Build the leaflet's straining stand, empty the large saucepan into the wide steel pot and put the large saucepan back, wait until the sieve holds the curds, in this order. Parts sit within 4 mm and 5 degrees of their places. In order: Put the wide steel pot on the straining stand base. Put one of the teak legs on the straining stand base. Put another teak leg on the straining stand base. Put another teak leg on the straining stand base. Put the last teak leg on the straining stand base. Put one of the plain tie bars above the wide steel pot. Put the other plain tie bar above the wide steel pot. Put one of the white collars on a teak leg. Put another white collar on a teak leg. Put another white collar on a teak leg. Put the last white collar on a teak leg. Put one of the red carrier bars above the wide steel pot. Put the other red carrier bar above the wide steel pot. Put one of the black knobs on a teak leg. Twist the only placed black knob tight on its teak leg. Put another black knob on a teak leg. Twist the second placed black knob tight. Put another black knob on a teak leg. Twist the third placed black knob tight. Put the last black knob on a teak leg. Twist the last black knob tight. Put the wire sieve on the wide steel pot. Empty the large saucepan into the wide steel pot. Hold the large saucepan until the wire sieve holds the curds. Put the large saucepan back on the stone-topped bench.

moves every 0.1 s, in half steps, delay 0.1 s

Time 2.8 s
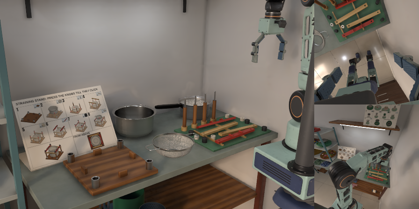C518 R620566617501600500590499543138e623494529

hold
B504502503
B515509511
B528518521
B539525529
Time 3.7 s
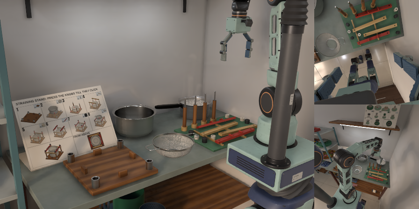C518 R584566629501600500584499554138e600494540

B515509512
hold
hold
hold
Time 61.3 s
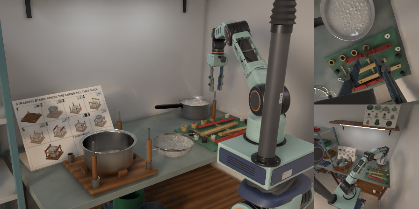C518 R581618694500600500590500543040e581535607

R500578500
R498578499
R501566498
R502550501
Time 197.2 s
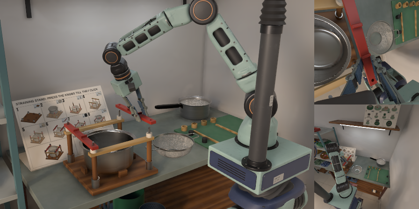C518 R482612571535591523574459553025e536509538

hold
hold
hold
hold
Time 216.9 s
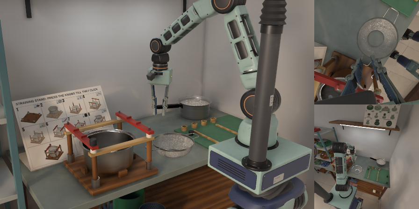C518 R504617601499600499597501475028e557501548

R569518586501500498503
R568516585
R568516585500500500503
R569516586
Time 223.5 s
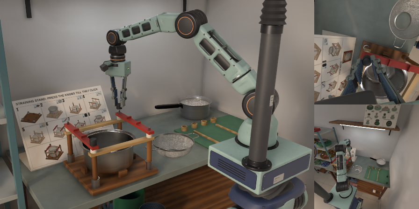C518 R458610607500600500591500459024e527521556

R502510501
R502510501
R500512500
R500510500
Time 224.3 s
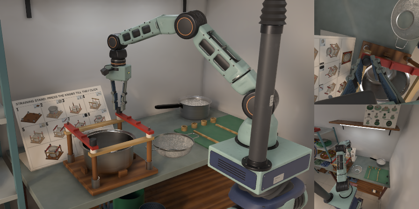C518 R458615607499600500591501459024e527522557

R500502500
hold
hold
R500502500500500500511
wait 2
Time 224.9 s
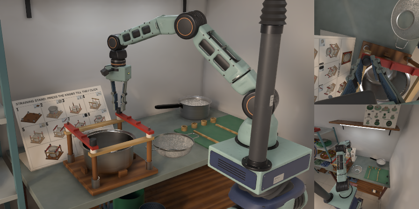C518 R458615607499600500591501459026e527522557

hold
R500498500
R500492500
R500488500
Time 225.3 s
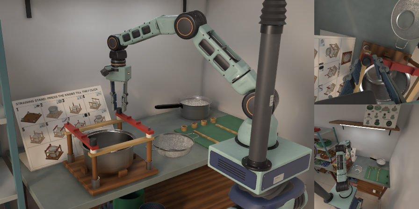C518 R458615607499600500591501459035e527522557

R500488500
R500490500
R499490502
R499490502
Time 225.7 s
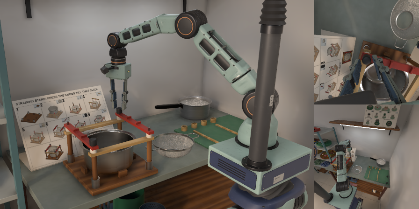C518 R458613607499600500591501459035e527522556

R500490500
R500492500
hold
hold
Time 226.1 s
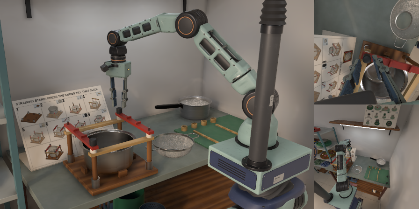C518 R458611607499600500591501459035e528521556

R500500500500500500465
hold
hold
hold
hold
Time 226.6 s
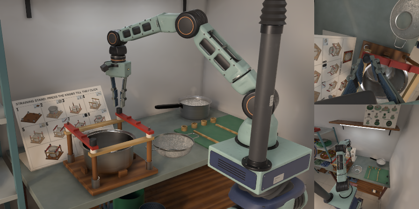C518 R458611607499600500591501459015e528521556

hold
hold
R500504500
R500510500
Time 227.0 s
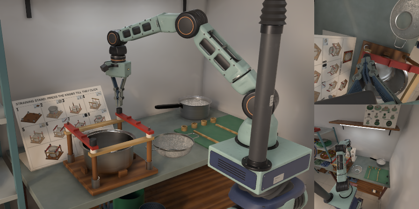C518 R458611607499600500591501459000e528521556

R500512500
R498510499
R498510499
R500512500
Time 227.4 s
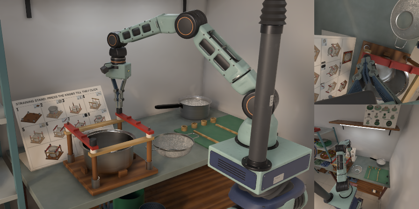C518 R458613607499600500591501459000e527522556

R500516500
R500520500
R500524500
R500528500
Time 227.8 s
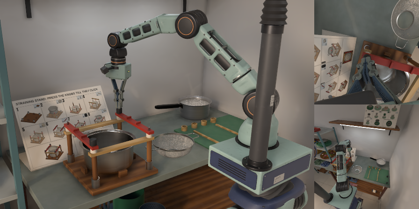C518 R458613607498600500591502459000e527522556

R500532500
R500536500
R500540500
R500544500
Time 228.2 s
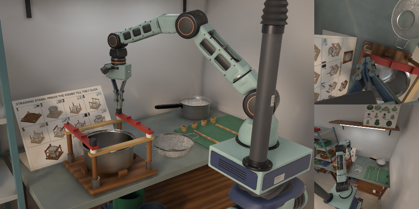C518 R458613607498600501591502459000e527522557

R501548498
R501554498
R494506504498500499500
hold
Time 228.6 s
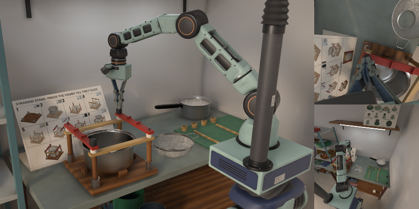C518 R458613607497600501591503459000e527522556

R496506504500500500500
hold
hold
hold
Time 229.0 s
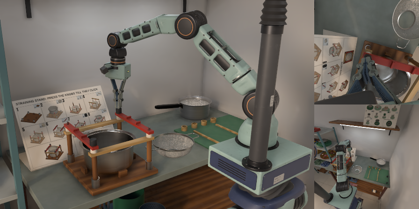C518 R457613608498600501591502459000e527522557

hold
R504492502
R511478505501496498510
R539476519501492498507
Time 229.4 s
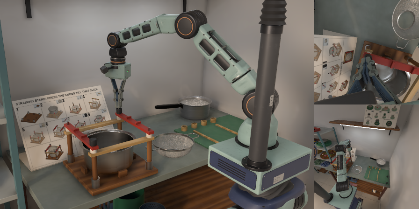C518 R457612608498600501591502459000e527522557

R568488534500488500507
R590504544500486500500
R595516547499486497504
R597522548500486496500
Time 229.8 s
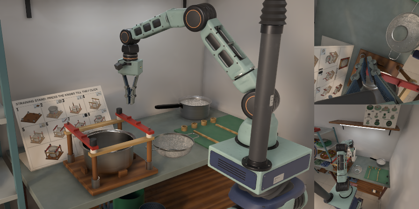C518 R473611615499600501595502468007e535516558

R598524550501486498500
R599524549501486498500
R599524549499486497504
R597526548500486496500
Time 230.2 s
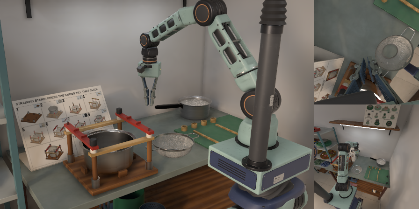C518 R494616625500600501598500478011e544512561

R597526548502486496500
R599524549502486496500
R597524548501486498505
R597524548501486498500
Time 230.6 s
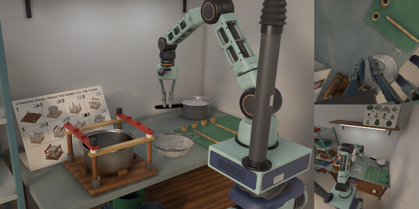C518 R515621636502600501599498489015e551510566

R597524548501486498503
R597524548500486496500
R597526548500486496500
R597526548501486498500
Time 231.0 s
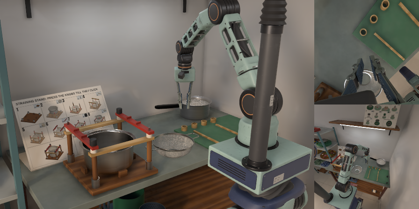C518 R536626646503600501600497500021e558511572

R597524548501488498505
R597524548501488498500
R597524548502486496500
R597524548502486496500
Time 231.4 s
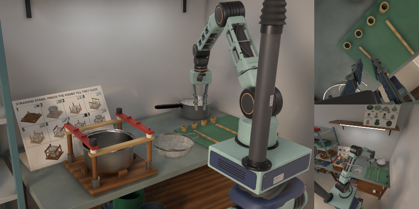C518 R557632656504600502599496510026e566514580

R599524549502486496504
R597524548501486498500
R597524548501486498503
R597524548501486498500
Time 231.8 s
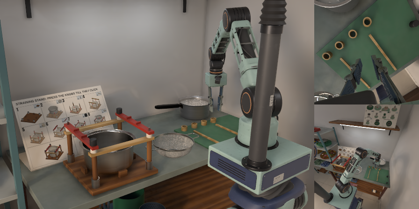C518 R579637666505600502598494520032e574520588

R597526548502486496500
R597526548504486497500
R594524549503486499505
R599524549501486498500
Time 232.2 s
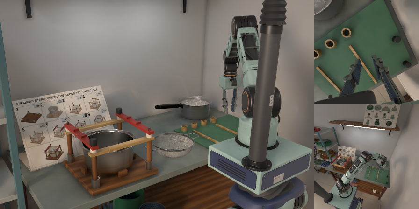C518 R600642676506600504595493530035e584528596

R597524548502486496500
R588522543502488496500
R577518538501490498500
R557516528503492499500
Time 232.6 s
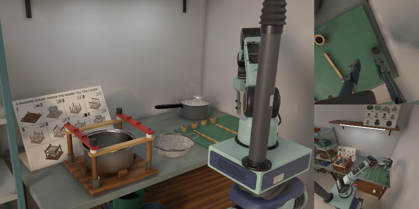C518 R620647685507600504592492539038e596540603

R537510520503494499503
R517504511
hold
R500500500501500498500
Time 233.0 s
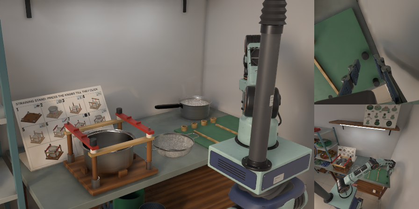C518 R627649689507600505590492543041e601548606

hold
hold
hold
R499514502
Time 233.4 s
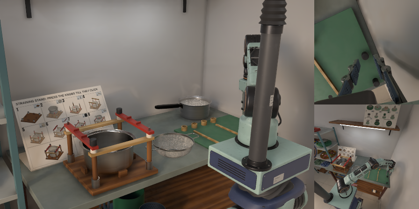C518 R627649689508600505590491543041e601547606

R497528501
R498540499
R500540500
R500534500
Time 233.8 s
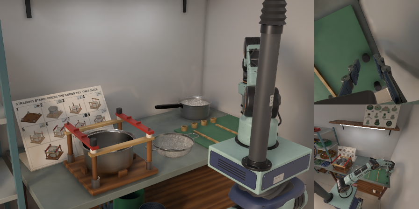C518 R627655689508600505590491543041e601550607

R500526500
R500514500
hold
hold
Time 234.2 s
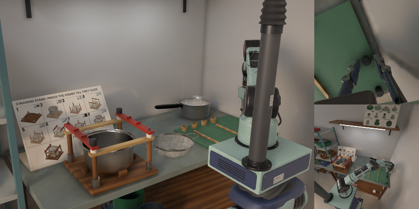C518 R627660689508600505590491543041e601553608

R500500500500498500460
hold
hold
hold
hold
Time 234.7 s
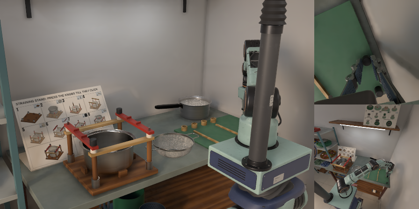C518 R627660689508600505590491544025e601553608

hold
hold
hold
R498484499
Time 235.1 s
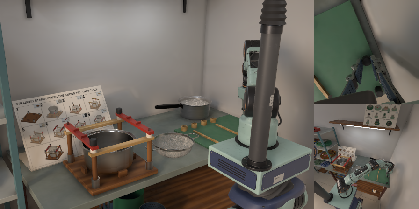C518 R627660689508600505590491543024e601553608

R493466492
R473456473499500502500
R451456451
R434460434
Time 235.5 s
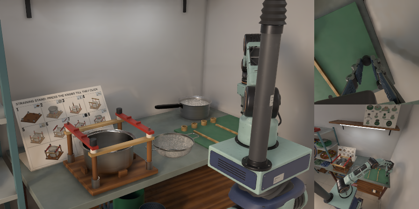C518 R623653685507600505590492544024e600547606

R427466426497502501500
R424472424
R424476424496500503500
R423476422
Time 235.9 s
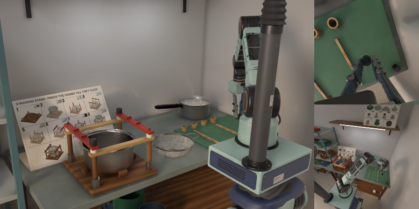C518 R607646670507600505590492543024e591528596

R423476422
R422476423496500503500
R422474423
R422474423
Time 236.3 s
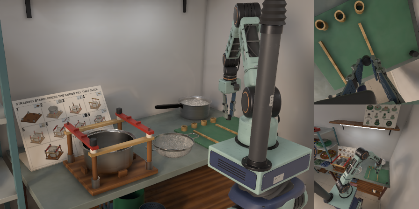C518 R590641653505600504590493543024e583515584

R422476423
R422476423496500503500
R424476424
R423476426
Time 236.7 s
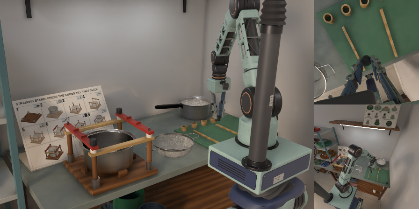C518 R572635637505600504590494544024e577506571

R421476425499500502500
R422474423
R424474424496500503500
R422476423
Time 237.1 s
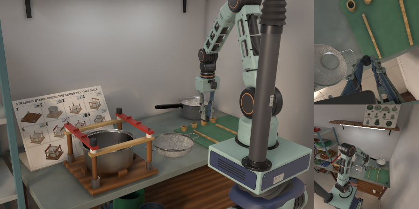C518 R556630620504600504590495544024e573500558

R422476423
R423476422499500502500
R422476423498500504500
R422476423
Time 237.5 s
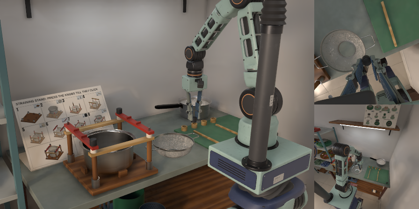C518 R538624604503600504590496544024e572497547

R422474423
R422474423
R422476423496500503500
R422476423
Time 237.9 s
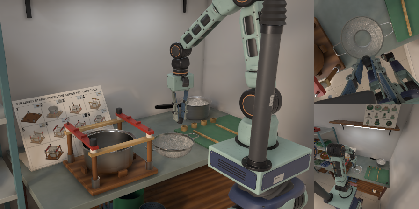C518 R521619588502600503590497543024e571495539

R422474423
R422474423498498504500
R423476426
R429478431
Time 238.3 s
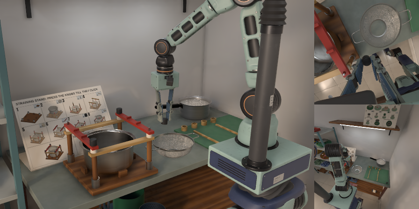C518 R504613571500600502590499544024e569495536

R436480440
R454486453
R470490470
R485496486
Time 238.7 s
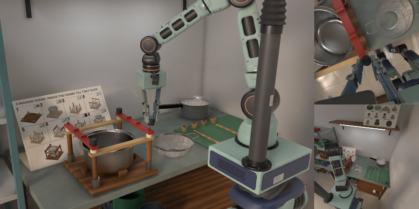C518 R492610559500600502590499544024e565496535

R495500497499500502500
R500500500
hold
R500500500
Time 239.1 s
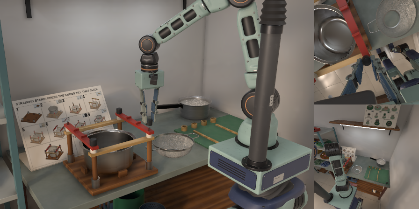C518 R491609558499600501590500544024e565496535

hold
R500502500
R500506500502500496500
R500508500500500496500
R500510500
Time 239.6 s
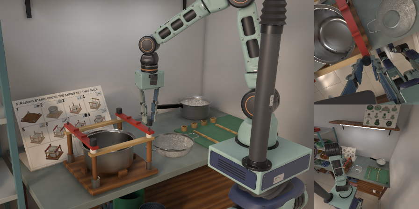C518 R491610558500600502590499544024e564496535

R500510500501500498500
R500510500
R500510500
R500512500
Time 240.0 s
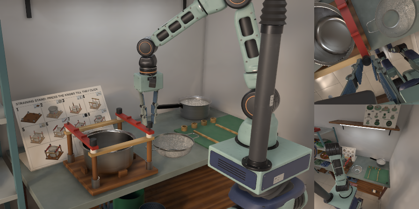C518 R491612558502600502590497544024e562497536

R500512500
R500510500
R500506500
hold
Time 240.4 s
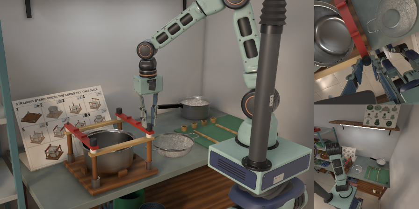C518 R491614558502600502590497544024e561497537

R500504500
hold
hold
R500500500
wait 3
R500500500500500500511
hold
hold
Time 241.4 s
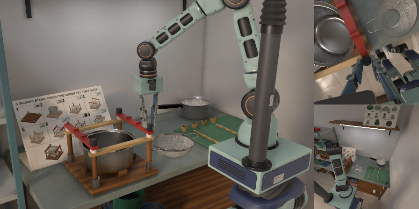C518 R491614558502600502590497544025e561497537

hold
hold
R500496500
R500494500
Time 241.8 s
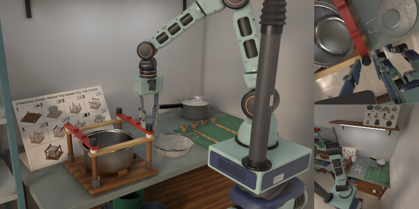C518 R491614558502600502590497544035e561497537

R500492500
R500490500
R500490500
R500490500
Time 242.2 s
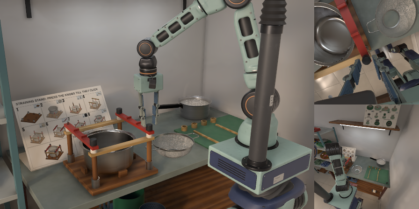C518 R491612558502600502590497544035e562497536

R500492500
R500492500
hold
hold
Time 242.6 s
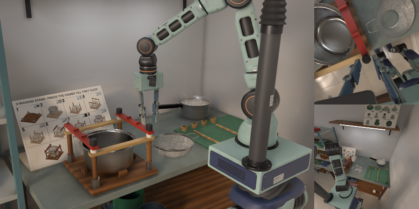C518 R491610558502600502590497544035e563496536

R500500500500500500465
hold
hold
hold
